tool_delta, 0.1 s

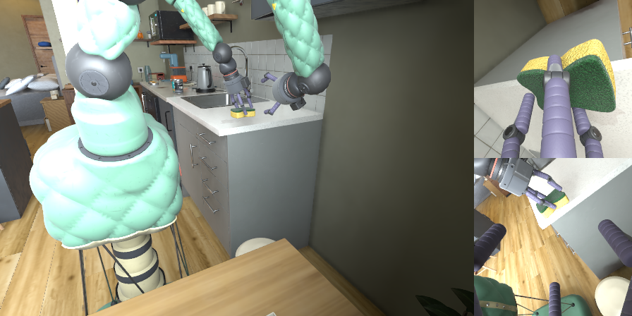R 113 135 849, -28 31 91, 96 0 29, 102. L 30 228 1094, 36 92 16, -80 39 -45, 52. Camera 1227, -1 38 92, 100 2 0

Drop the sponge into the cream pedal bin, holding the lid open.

R441524533490480494501 L521486504499502495498
